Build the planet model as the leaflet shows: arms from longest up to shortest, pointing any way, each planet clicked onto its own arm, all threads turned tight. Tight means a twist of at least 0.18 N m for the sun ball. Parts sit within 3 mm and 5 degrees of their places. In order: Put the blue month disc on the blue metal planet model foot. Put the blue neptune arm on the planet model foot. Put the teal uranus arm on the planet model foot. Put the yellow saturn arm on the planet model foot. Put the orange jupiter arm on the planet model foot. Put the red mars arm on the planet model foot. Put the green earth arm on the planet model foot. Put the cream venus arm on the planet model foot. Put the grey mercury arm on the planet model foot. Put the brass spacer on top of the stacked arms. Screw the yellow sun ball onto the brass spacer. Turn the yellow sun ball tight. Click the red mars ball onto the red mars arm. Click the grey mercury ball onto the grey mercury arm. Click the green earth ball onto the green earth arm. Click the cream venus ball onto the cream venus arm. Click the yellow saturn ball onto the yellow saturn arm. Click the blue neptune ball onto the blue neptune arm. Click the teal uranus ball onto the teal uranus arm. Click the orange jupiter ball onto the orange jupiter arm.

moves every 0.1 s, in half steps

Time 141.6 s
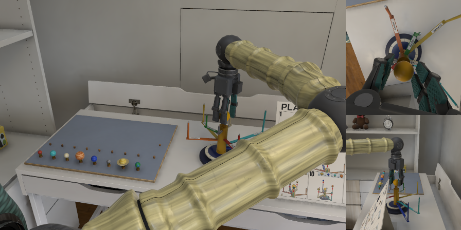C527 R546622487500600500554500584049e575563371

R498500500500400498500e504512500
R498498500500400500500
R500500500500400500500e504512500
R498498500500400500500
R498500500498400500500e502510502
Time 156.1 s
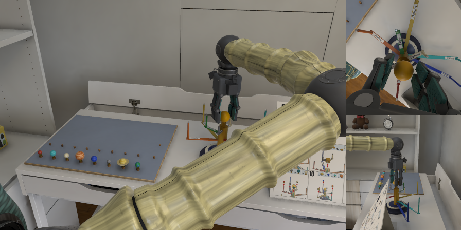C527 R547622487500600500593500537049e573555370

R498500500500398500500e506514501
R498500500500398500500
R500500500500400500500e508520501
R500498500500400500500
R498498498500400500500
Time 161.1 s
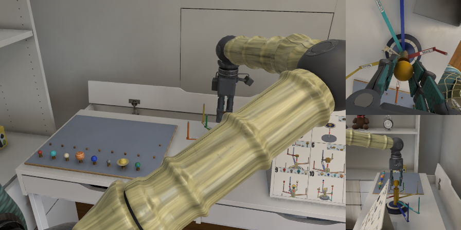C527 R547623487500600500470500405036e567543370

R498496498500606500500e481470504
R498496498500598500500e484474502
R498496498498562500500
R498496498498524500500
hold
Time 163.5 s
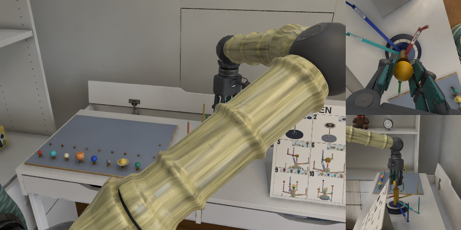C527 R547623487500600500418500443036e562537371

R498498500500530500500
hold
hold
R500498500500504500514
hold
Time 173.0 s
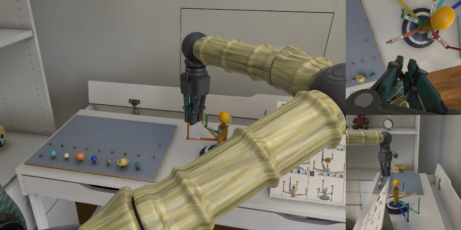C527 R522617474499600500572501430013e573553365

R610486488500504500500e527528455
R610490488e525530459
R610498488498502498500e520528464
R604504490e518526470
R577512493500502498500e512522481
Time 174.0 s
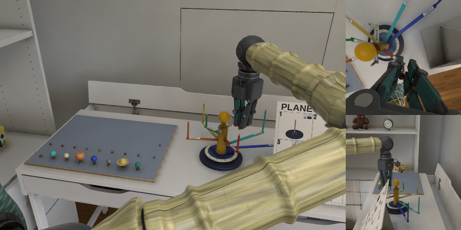C527 R559619470500600500570500428013e582564352

hold
hold
R498498502
R496498502
hold
hold
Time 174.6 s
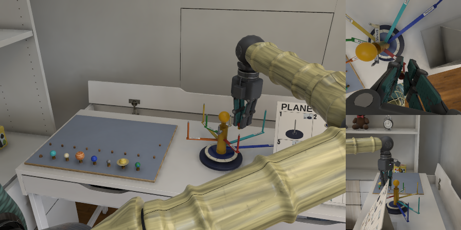C527 R559619471500600500570500428013e581563353

hold
R499500492502500500500
R498502484504500500500
R498506482506500503500
R497508488
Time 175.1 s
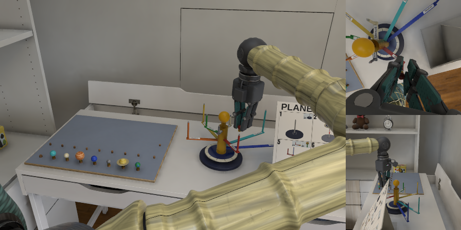C527 R559619468499600503570503428013e583566349

R498512496502500502500
R498510500
R498510500
R498508500
hold
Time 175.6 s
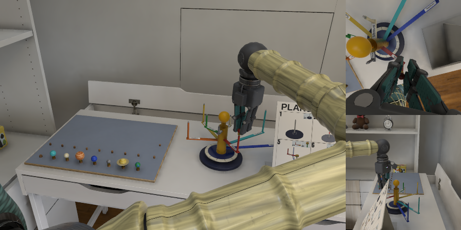C527 R559623467498600504570504428013e584568348

R498502500
hold
hold
R498504500
R498512500
R498516500
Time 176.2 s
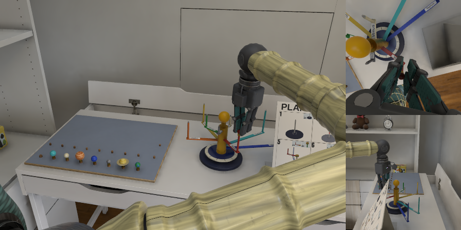C527 R559623467498600504570504428013e584568348

R498522500
hold
R498522500
hold
hold
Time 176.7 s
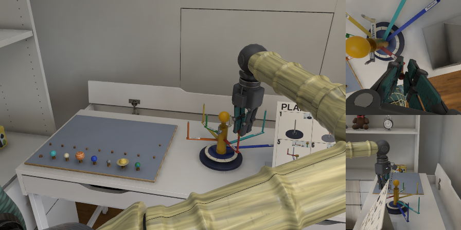C527 R559624467497600504570504429013e584568348

R498506500
R498496500
R498494500
hold
hold
R498492500500500498513
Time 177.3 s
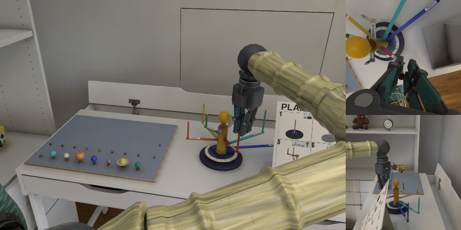C527 R559624467498600504570504428012e584568347

hold
R498494500500500500500
hold
hold
hold
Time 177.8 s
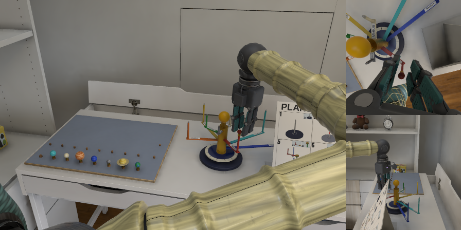C527 R559623467498600504570504428026e584568348

hold
R494480499
R486466500500500500503
R454464501e493484511
R419474501e490480521
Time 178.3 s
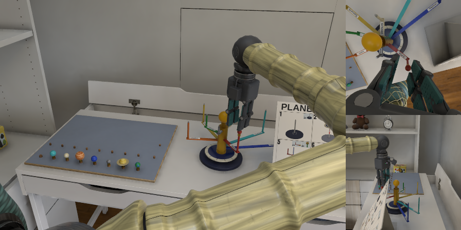C527 R552617467498600504570504428029e583565348

R399492503e485474528
R393504504498500500500e482470534
R393514502498500500500e480468538
R393520502e479472542
R391524502e477474546
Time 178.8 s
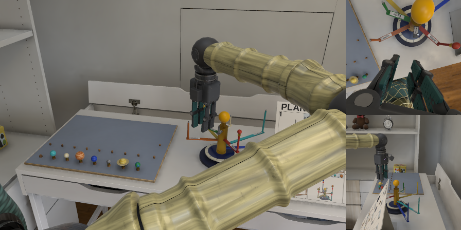C527 R523620468499600503570502428029e578557358

R393524502e472472549
R393526504498500500500e470470553
R393528504e465472558
R395526504e463472558
R395526502e459472560
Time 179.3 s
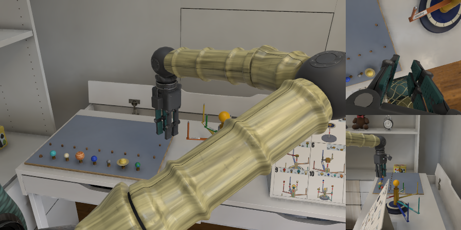C527 R494627469500600502570501428029e568549373

R395528502500500502500e455474563
R393530504e450476567
R395530504e446478570
R395530502498500500500e444482570
R397532502e437486571
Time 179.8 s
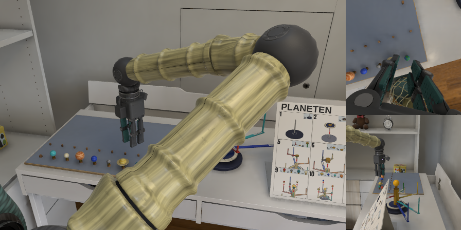C527 R466635469501600500570500428029e554542392

R397536504e435488571
R401540505e436492569
R409544504e436500565
R433544502e452506551
R462536502e472510533
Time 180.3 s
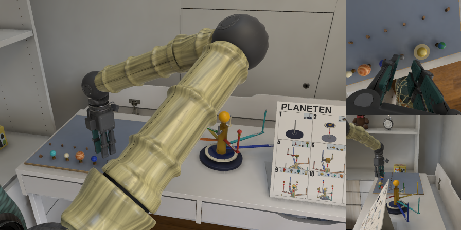C527 R443646470501600500570499428029e536540409

R484520500
hold
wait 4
R500500500
hold
hold
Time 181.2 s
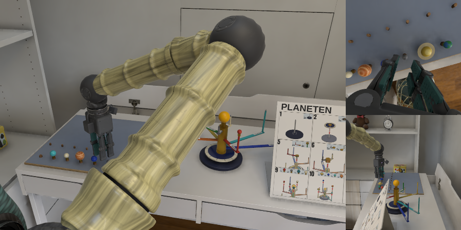C527 R442648470500600500570500428029e535541411

R500522502
R500542502
R500548502e496522518
R498540500
R498524498
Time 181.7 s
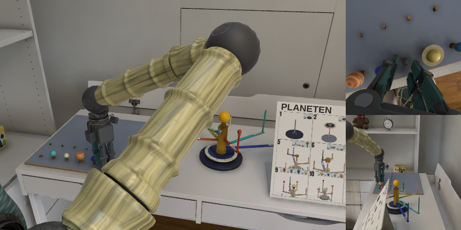C527 R442658470500600500570500428029e534545415

hold
hold
R500498500500500500471
hold
hold
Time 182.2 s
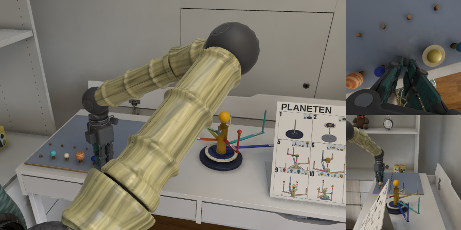C527 R442658470500600500570500428012e534545415

hold
hold
hold
R500484500
R504468500
R524452503e523488472
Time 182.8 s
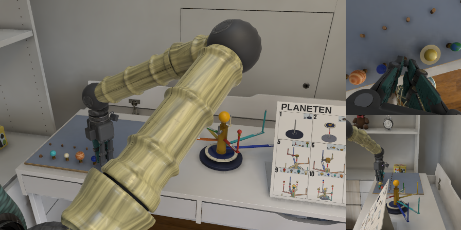C527 R443653470500600500570500428012e534543413

R548444505500498500500e543492457
R572444508498496500500e555496446
R585448510498494500500e559500440
R591456510500494500500e559506440
R596460509500494498500e555508440
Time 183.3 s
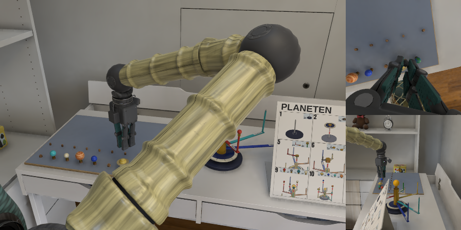C527 R464639473499600500573501432012e549543399

R596462509500494498500e551512443
R595464511500494498500e547514445
R597466511498494498500e542516450
R597468511498494498500e540516450
R597468513500494498500e535516454
